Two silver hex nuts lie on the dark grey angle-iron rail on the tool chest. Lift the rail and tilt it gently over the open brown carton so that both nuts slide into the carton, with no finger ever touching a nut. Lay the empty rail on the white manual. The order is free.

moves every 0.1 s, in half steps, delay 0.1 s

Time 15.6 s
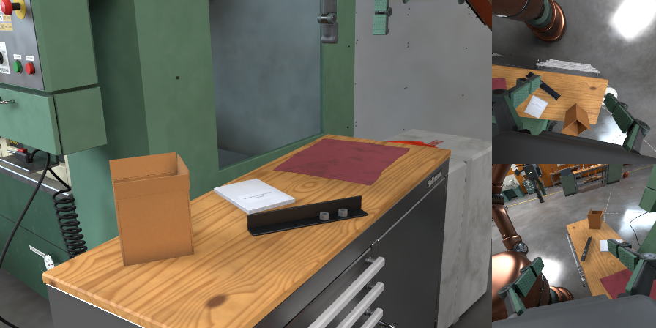C516 R615504613438547437428497569138e704546658 L544514480500600500431500427138e605490432

hold
L500506500503502501500
L502518503505506501500e488520472
L501536506509512504500e471544447
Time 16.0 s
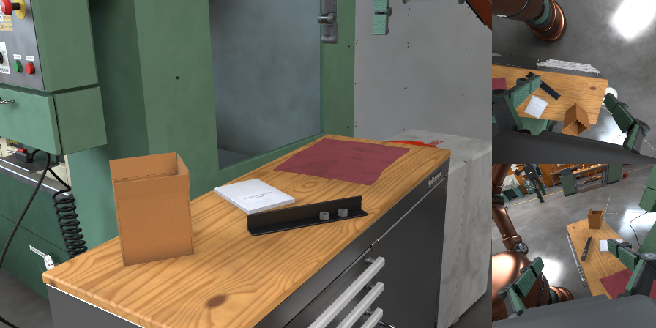C516 R615504613438547437428497569138e704546658 L544514480500600500431500427138e605490432

L502552511515520505500e461564430
L499568514519526505500
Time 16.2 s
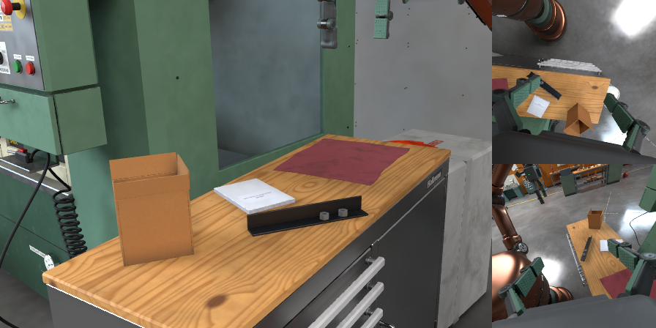C516 R615504613438546437428497569138e704546658 L544516481499600503429501429138e603493428

L499578522522532506500e462580427
L496584525520538507500e469576440
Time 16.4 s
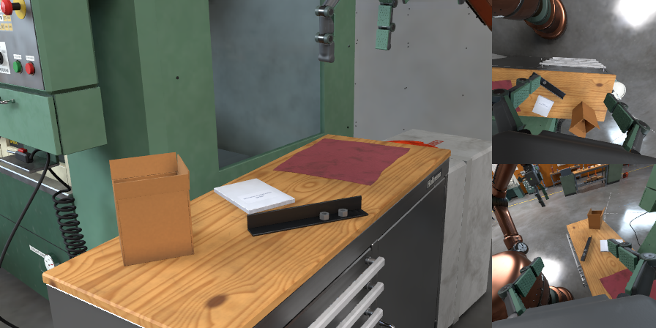C516 R615504613438547437428497569138e704546658 L544522482498600508424503435138e599500421

L495584531517540506500e473568451
L493582532515542505500e476558463
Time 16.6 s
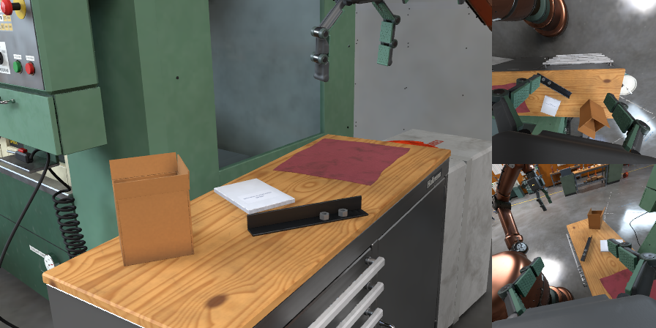C516 R615504613438547437428497569138e704546658 L543530484497599515417506444138e597507415

L492578533514542503500
L492576533510544506500
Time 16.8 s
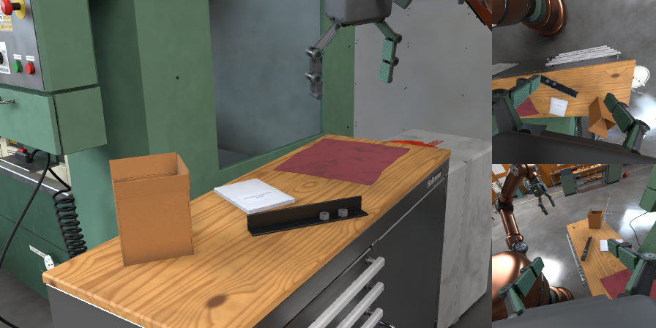C516 R615504613438547437428497569138e704546658 L543537487497598520411507455138e594512411

L490572534508544505493
L488570535506544506500
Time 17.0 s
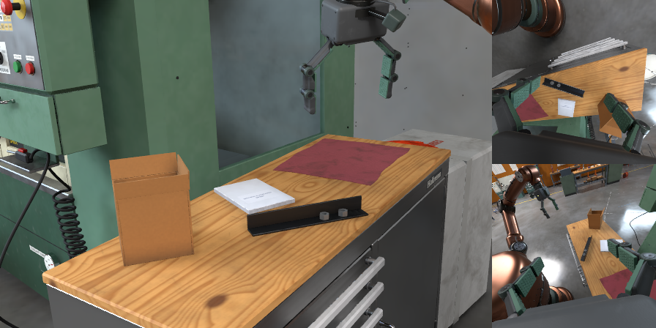C516 R615504613438547437428497569138e704546658 L542544490499597524406507468138e592516410

L488568538504544507486
L489568539501544506500
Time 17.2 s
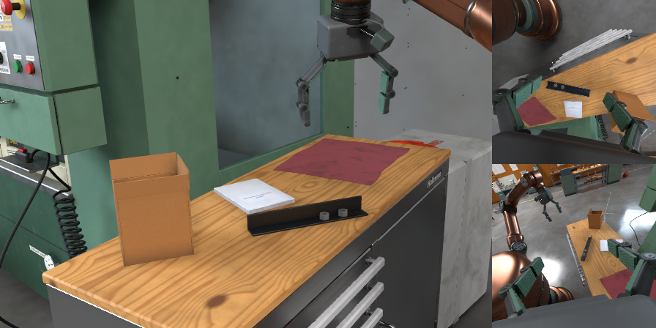C516 R615504613438547437428497569138e704546658 L541550493501597526402506481132e590518409

L488564542498544508492
L489562544496544509500
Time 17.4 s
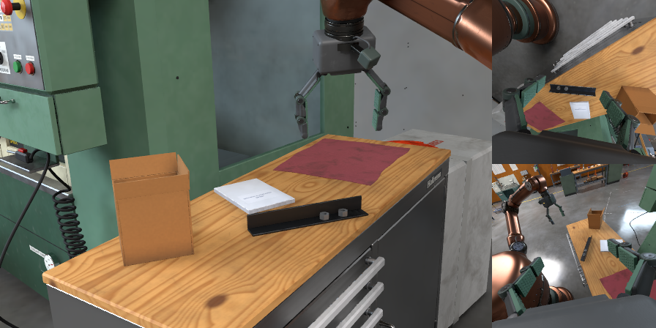C516 R615504613438547437428497569138e704546658 L540556497503596526400504495123e587520410

L487560545494542510489
L488558547493542511500
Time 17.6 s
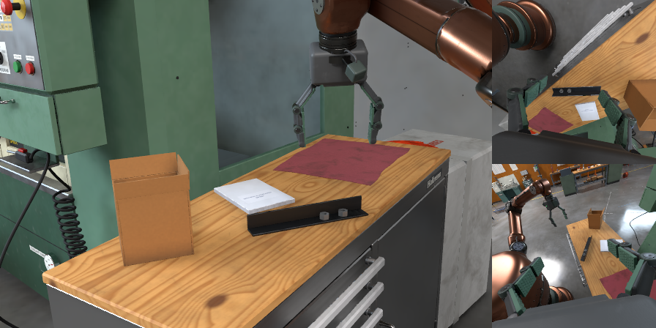C516 R615504613438547437428497569138e704546658 L538562501504597525400502509117e582523412

L489556548490542511488
L491556552488542512500
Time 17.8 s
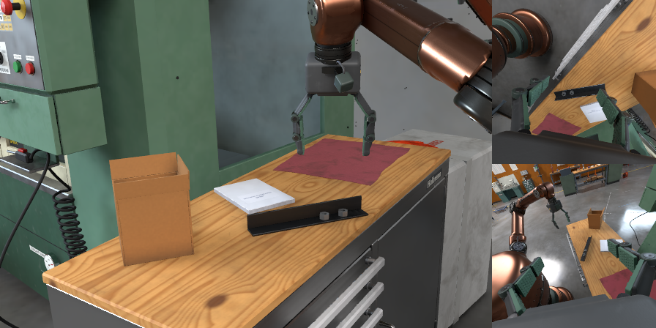C516 R615504613438547437428497569138e704546658 L537567505504597522402499522109e576527414

L491554555487540513489
L492552556486538515500
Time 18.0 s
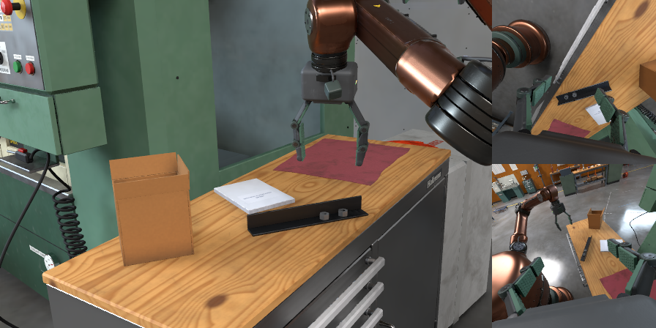C516 R615504613438547437428497569138e704546658 L536572509503598518406497535102e568534419

L493548558485538518489
L493546558483536519500
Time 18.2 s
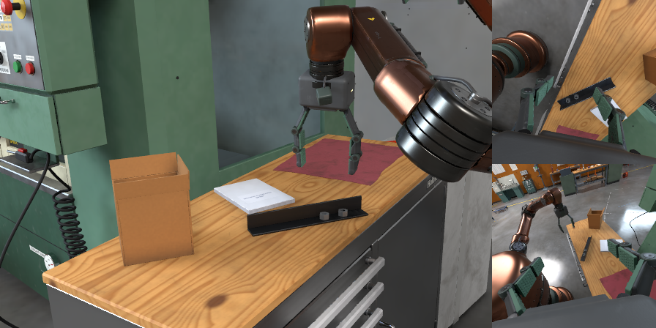C516 R615504613438547437428497569138e704546658 L535577514501599513411495546094e561540424

L494546560482536520489e444542582
L495544561480534521500e454522583
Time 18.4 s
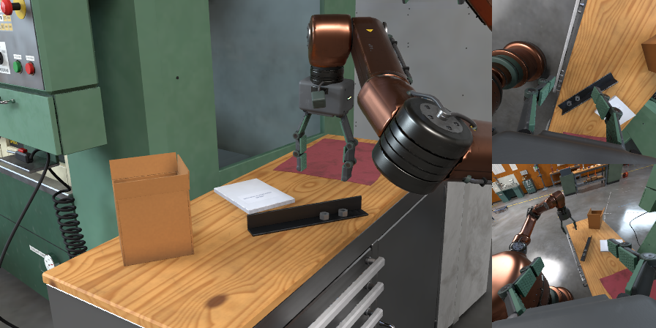C516 R615504613438547437428497569138e704546658 L535581519497600509418493556087e555547431

L497542562478534522489e462508581
L500540563478532525500e467500585
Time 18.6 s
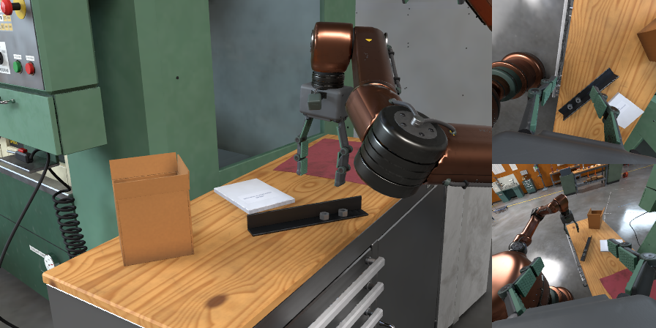C516 R615504613438547437428497569138e704546658 L534586524491600503425492565080e550549438

R502498499 L498538564478530525489e472490586
L501538564479528527500e477488586
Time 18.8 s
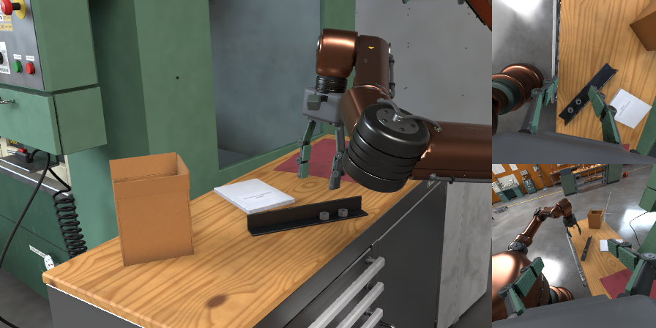C516 R615504613438547437428497569138e704546658 L534589530485599497432492573073e547550446

L501536564480526528490e481484590
L502536566478526529500e485482593
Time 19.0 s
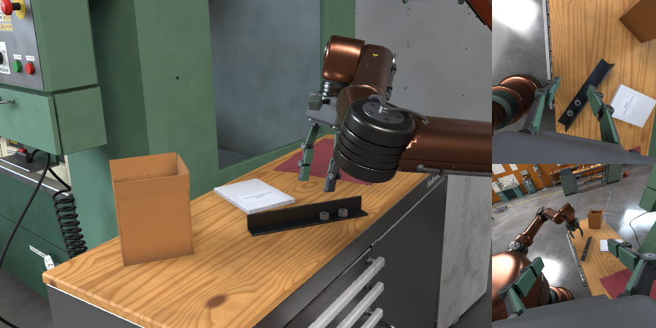C516 R615504613438547437428497569138e704546658 L534593536477597492440492580066e544549454

L502534566477524532489e489474595
L504536565477524532500e495474601
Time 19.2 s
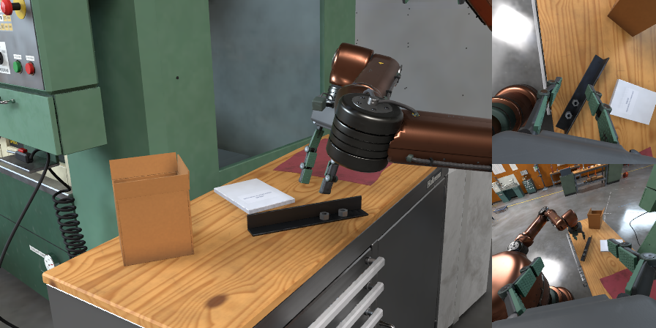C516 R615504613438547437428497569138e704546658 L534596542467594487447493584059e543547462

L504536565477522532489e499470600
L504536558479520531500e503474596
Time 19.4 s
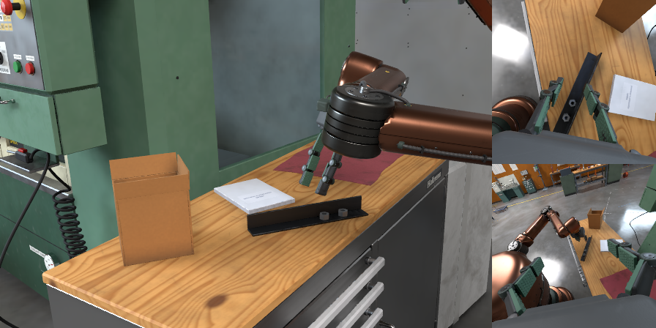C516 R615504613438547437428497569138e704545658 L534598546460590484452494588052e542545472

L501536553482518529500e507482589
L499534538486516523500e508488568
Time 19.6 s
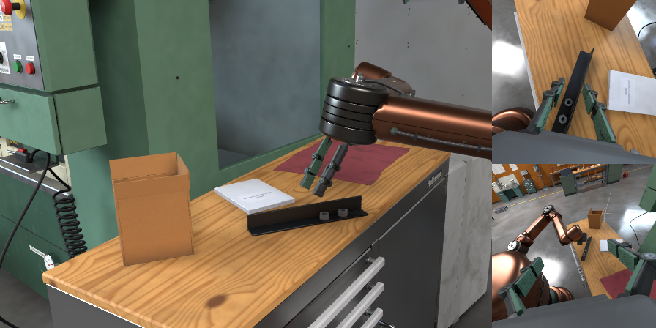C516 R615504613438547437428497569138e704546658 L534603553448583480460497592044e542542481

L495532524490514515500e508490544
L495524512494510510500e504492523
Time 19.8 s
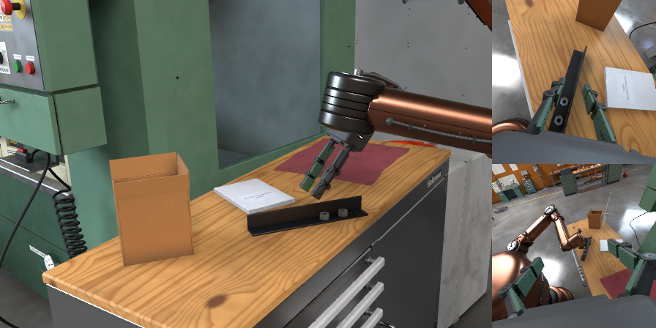C516 R615504613438547437428497569138e704545658 L534606557440577478465499594044e543541488

Le501500509
hold
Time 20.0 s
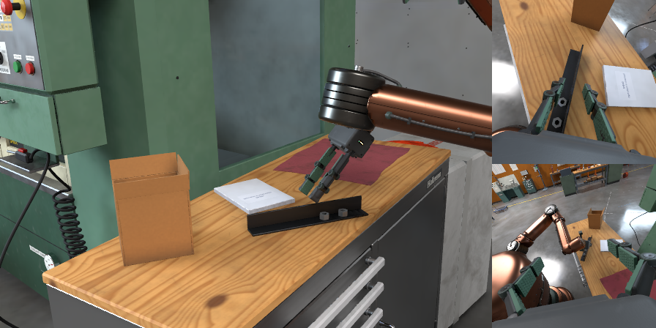C516 R615504613438547437428497569138e704546658 L534608559437575478468500595044e544540491

hold
hold
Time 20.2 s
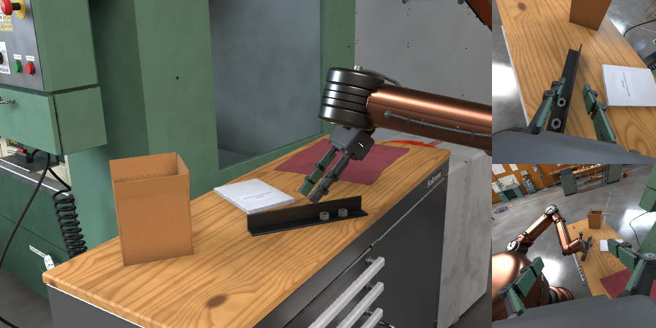C516 R615504613438547437428497569138e705545658 L533609559436574479469500595044e544541491

L499502498
L496508498e501496497
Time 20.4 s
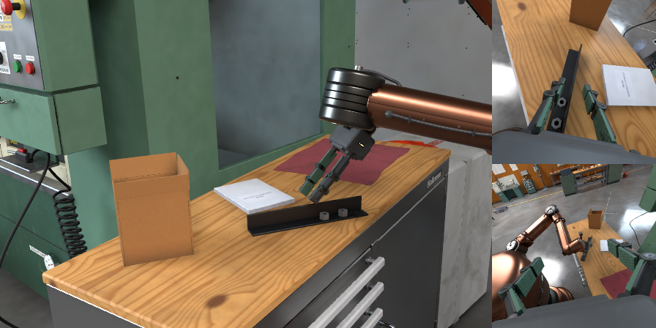C516 R615504613438547437428497569138e705545658 L534609559436574479469500595044e544541491

L496516498500500500490e501494502
L493524497e504484502
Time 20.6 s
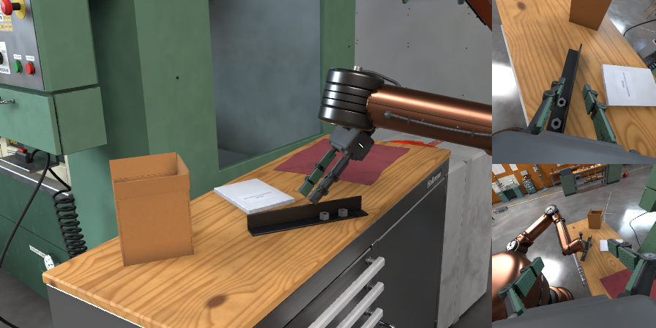C516 R615504613438547437428497569138e705545658 L533609559436574479469500595044e544541491

L492528498502500499480e506484506
L492530495e504490502
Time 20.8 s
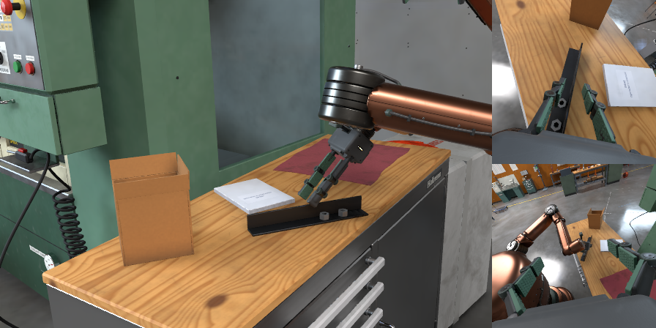C516 R615504613438547437428497569138e705545658 L533611559436574479469500595039e544540491

L493522497
L496516498
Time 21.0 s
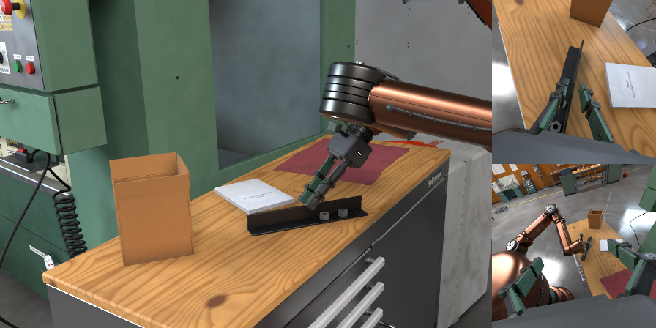C516 R615504613438546437428497569138e705545658 L532614558436574479469500595024e544538492

L497504499500500500500
hold
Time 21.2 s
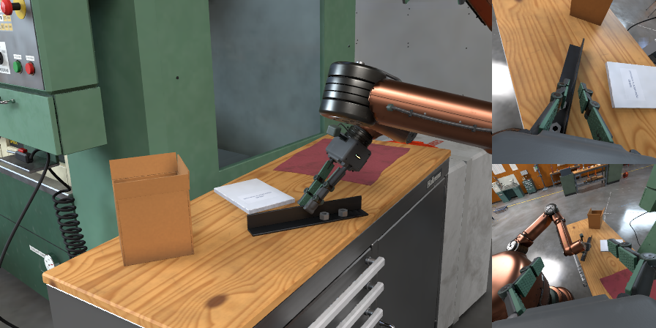C516 R615504613438547437428497569138e704546658 L531616558436574479469500595024e544539492

L502500499500500500476
hold
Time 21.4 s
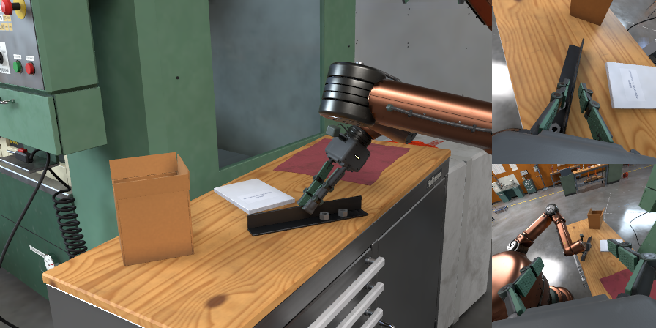C516 R615504613438547437428497569138e704546658 L531616558436574479469500595024e544539492

hold
hold
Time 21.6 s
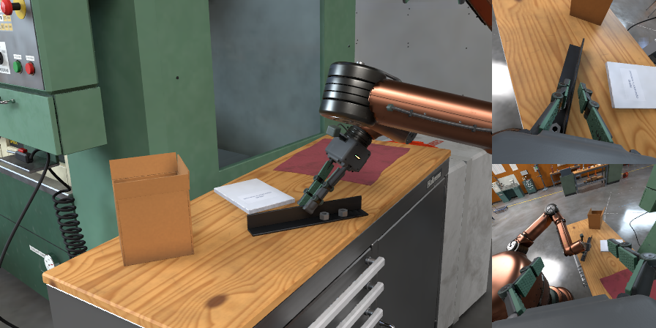C516 R615504613438547437428497569138e704546658 L531616558436574479469500595019e544539492

hold
hold
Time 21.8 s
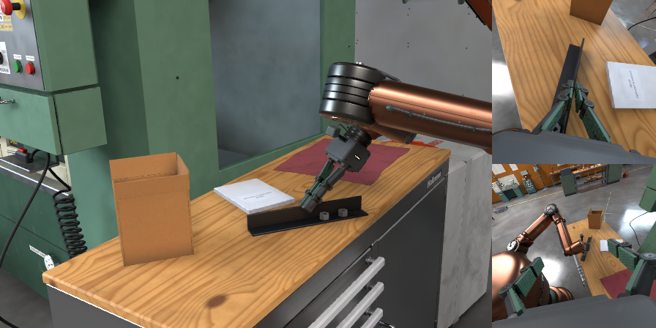C516 R615504613438547437428497569138e704546658 L531616558436574479469500595005e544539492

hold
hold
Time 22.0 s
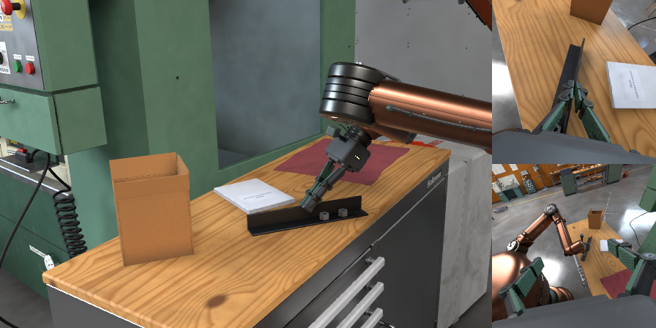C516 R615504613438547437428497569138e704546658 L531616558436574479469500595005e544539492

L500496500
L500484500
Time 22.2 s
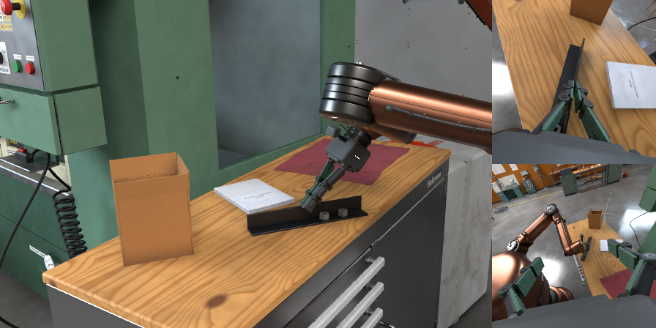C516 R615504613438547437428497569138e704546658 L531616558436574479469500595005e544539492

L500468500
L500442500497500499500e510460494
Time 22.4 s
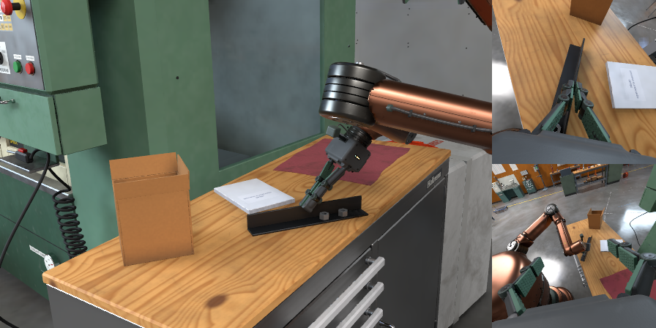C516 R615504613438547437428497569138e704546658 L531616558437574479469500595005e544539492

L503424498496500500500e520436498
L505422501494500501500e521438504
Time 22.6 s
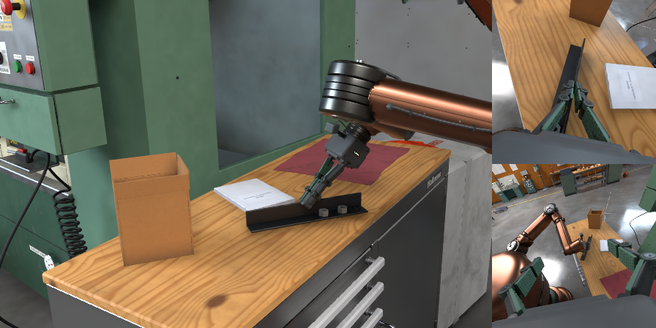C516 R615504613438547437428497569138e704546658 L531613558437575479469500595006e545537491

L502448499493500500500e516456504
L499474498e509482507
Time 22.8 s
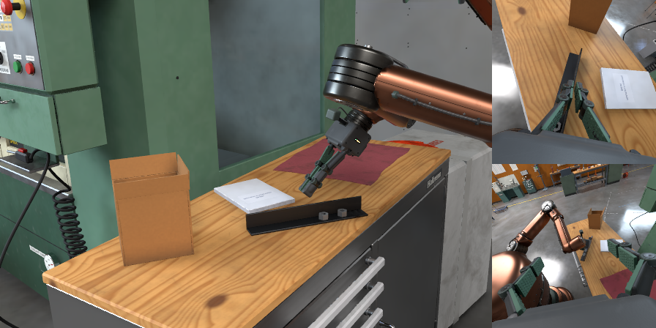C516 R615504613438547437428497569138e704546658 L532605558436574478469501595004e547530491

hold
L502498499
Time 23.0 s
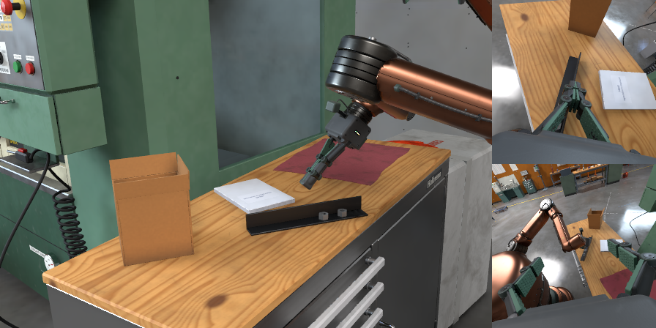C516 R615504613438547437428497569138e704546658 L531602558437574477469503595000e548528491

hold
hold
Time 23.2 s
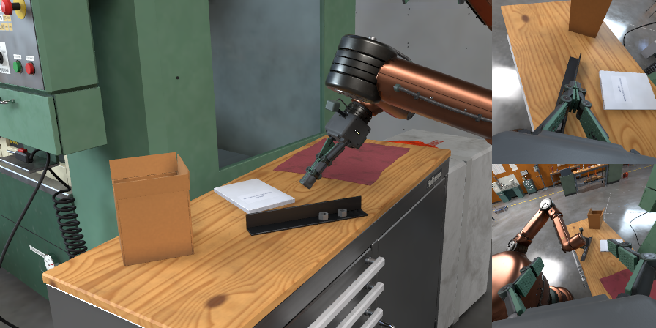C516 R615504613438547437428497569138e704546658 L531601558437574477469504595000e548528491

L500502500500500500540
L505510501503502498540
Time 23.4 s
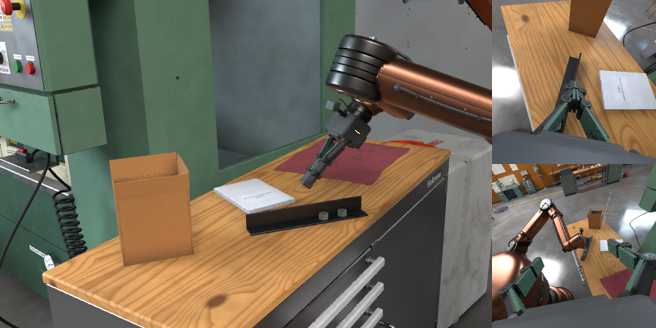C516 R615504613438547437428497569138e704546658 L531601558437574477469504595000e548528491

L509520504507504496540
L509532504509504495539
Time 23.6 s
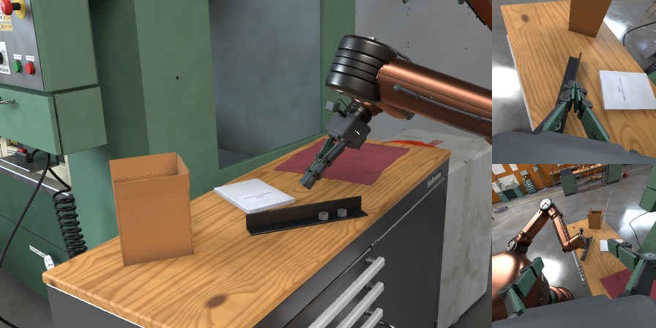C516 R615504613438547437428497569138e704546658 L532602558437574477469503595005e548528491

L505536501507502496500
L503528501
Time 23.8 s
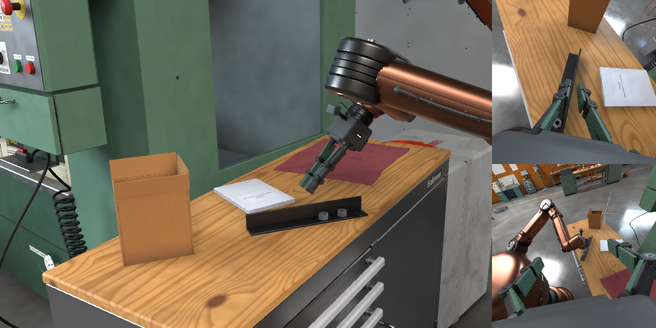C516 R615504613438547437428497569138e704546658 L533604559438575480471501596022e547529490

hold
hold
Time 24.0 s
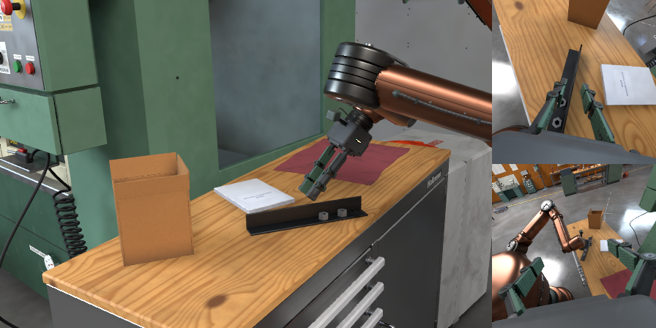C516 R615504613438547437428497569138e704546658 L533608559438576481471500596040e546531490

hold
hold
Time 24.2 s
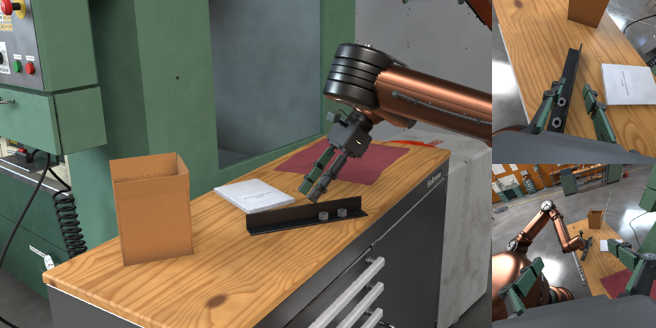C516 R615504613438547437428497569138e704546658 L533608559438576481471500596044e546531490

L496510498
L493520497500500500490
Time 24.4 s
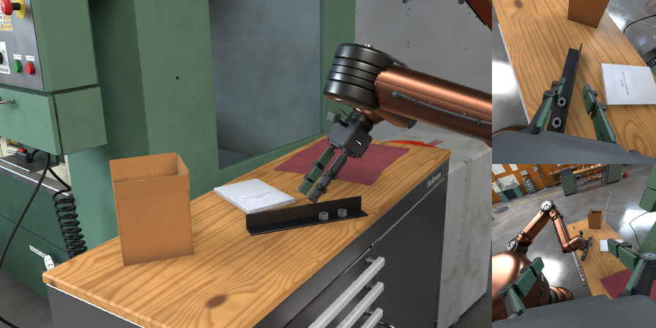C516 R615504613438547437428497569138e704546658 L533608559438576481471500596044e546531490

L490534494
L488540495500500500481
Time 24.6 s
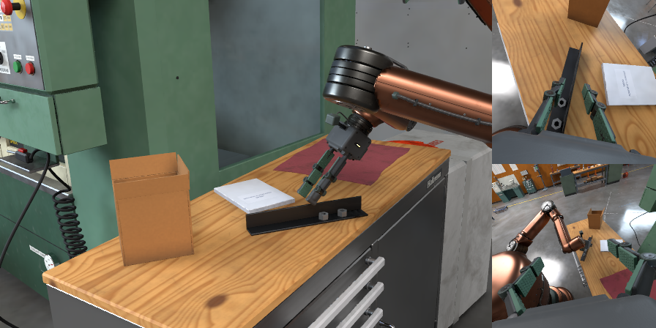C516 R615504613438547437428497569138e704546658 L532610559438576481471500596040e546532490

L489538497
L491530496
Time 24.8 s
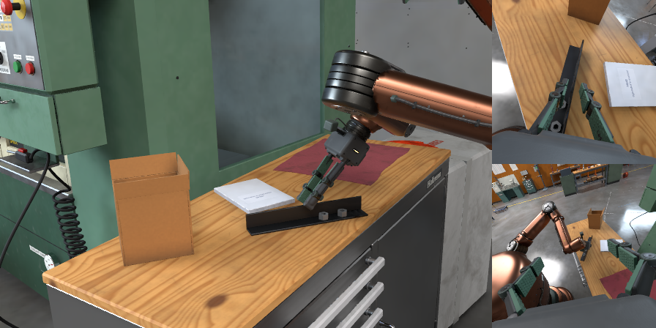C516 R615504613438547437428497569138e704546658 L531614558438576481471500596025e545534490

L495516499
hold
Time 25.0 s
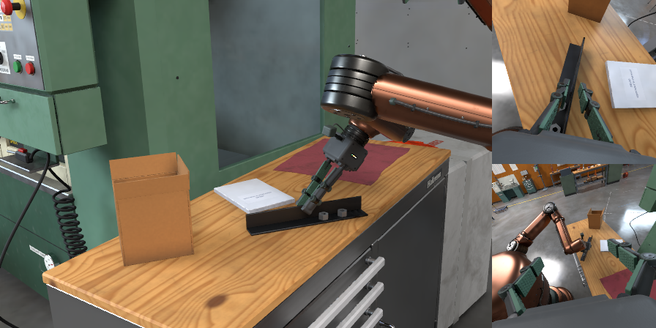C516 R615504613438547437428497569138e704546658 L530617558438576481471500596024e545536490

hold
L502500499500502500476
hold
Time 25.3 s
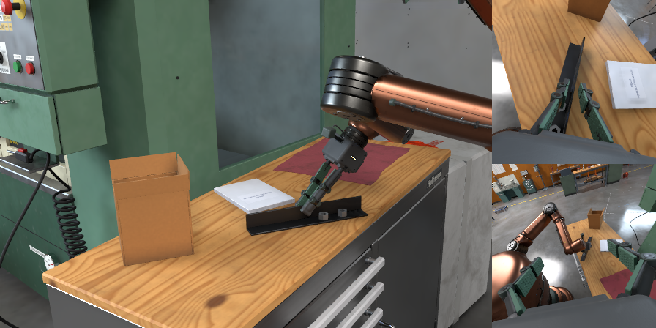C516 R615504613438547437428497569138e704546658 L530617558438576481471500596024e545536490

hold
hold
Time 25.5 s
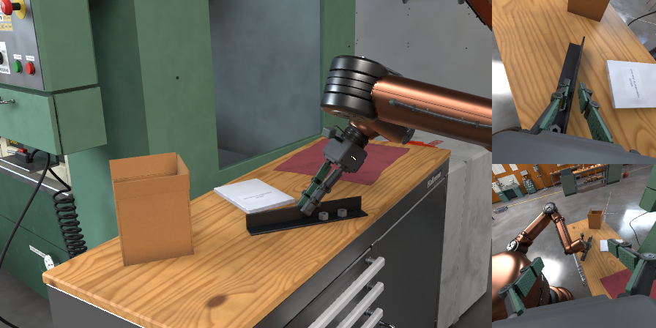C516 R615504613438547437428497569138e704546658 L530617558438576481472500596020e545536490

hold
hold
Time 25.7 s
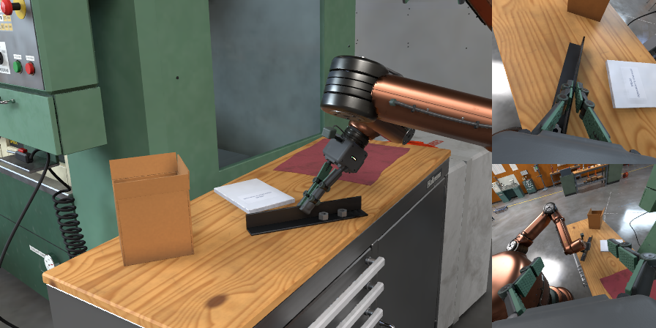C516 R615504613438547437428497569138e704546658 L530617558438576482472500596005e545536490

hold
hold
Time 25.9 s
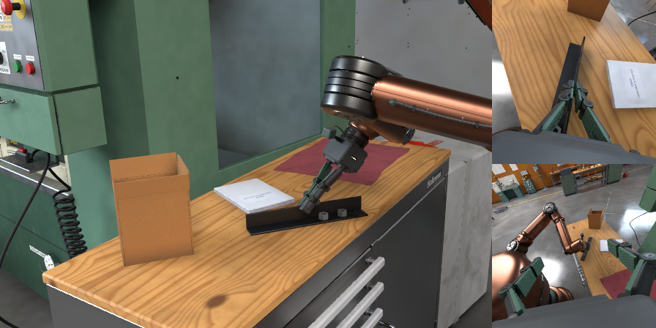C516 R615504613438547437428497569138e704546658 L530617558438576482471500596005e545536490

L500496500
L500486500
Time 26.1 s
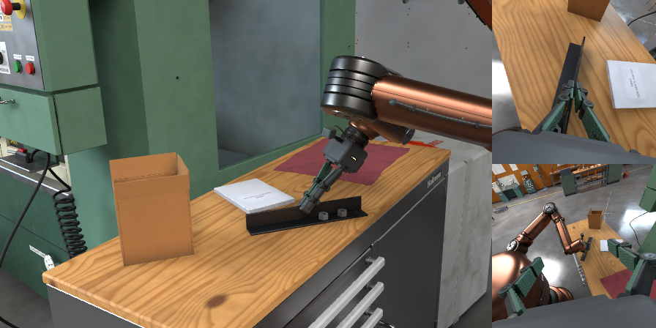C516 R615504613438547437428497569138e704546658 L530617558438576482471500596005e545536490

L500470500
L500442500497500499500
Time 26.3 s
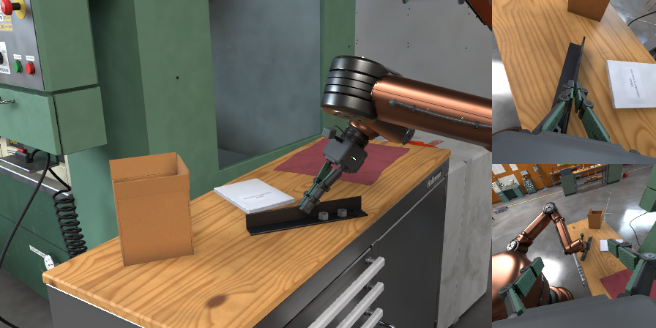C516 R615504613438547437428497569138e704546658 L530617558438576481471500596005e545536490

L503422501e514458496
L504420502496498500500e513460499
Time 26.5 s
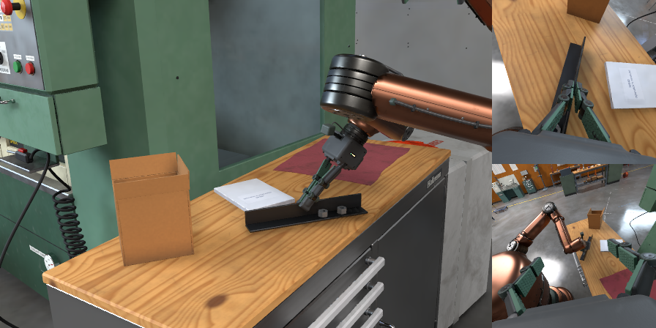C516 R615504613438547437428497569138e704546658 L530615558438577482472500596005e545535489

L504438502494500501500e512468505
L503462501e508482505
